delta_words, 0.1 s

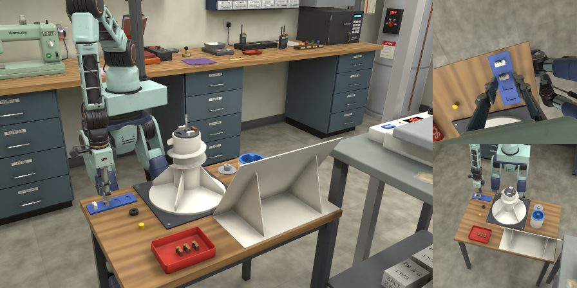R -383 693 1136, 0 100 -1, -52 0 85, 40. Base. Camera 737, 1 40 92, 100 -1 0

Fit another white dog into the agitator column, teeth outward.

R down 2 B500500500
